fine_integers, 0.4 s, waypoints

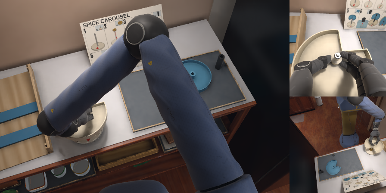R 721 185 165, 61 -7 -79, -1 -100 8, 21, tips 0 -28 176, 15 16 178, -15 16 178. Base. Camera 74 -7 1339, 50 -7 -86, -15 -99 0
72147,18497,16527,29015,181,9810,2137,0,-2820,17572,1517,1554,17775,-1517,1581,17787,0,0,0

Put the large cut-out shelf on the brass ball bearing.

72158,18502,10010,29069,206,10051,692,0,-712,16778,1517,-121,17061,-1517,-192,17070,-12,69,-3
